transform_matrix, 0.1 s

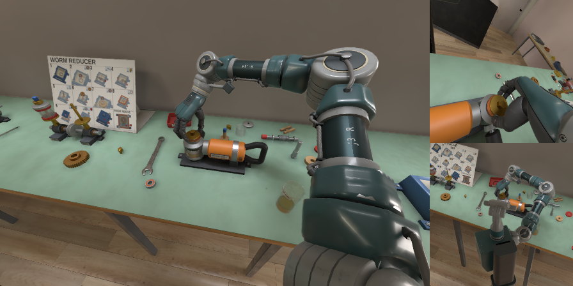R 538 -191 990, -2 -1 -100, -15 99 -1, 44, tips 14 17 124, 23 76 126, 6 76 125, -10 43 56, -22 42 51. Base. Head -30 42. Camera 126 -45 1335, 64 -37 -67, -50 -87 0
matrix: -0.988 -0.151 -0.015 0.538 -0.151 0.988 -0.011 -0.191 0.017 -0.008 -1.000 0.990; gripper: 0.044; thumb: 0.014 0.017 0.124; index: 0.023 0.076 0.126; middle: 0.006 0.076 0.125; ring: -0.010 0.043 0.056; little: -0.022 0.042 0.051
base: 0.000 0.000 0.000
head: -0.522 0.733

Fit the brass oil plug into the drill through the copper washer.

matrix: -0.940 0.341 -0.012 0.537 0.341 0.940 -0.006 -0.192 0.009 -0.010 -1.000 0.989; gripper: 0.030; thumb: 0.017 0.030 0.122; index: 0.023 0.069 0.125; middle: 0.006 0.069 0.123; ring: -0.010 0.043 0.055; little: -0.021 0.042 0.051
head: -0.521 0.733
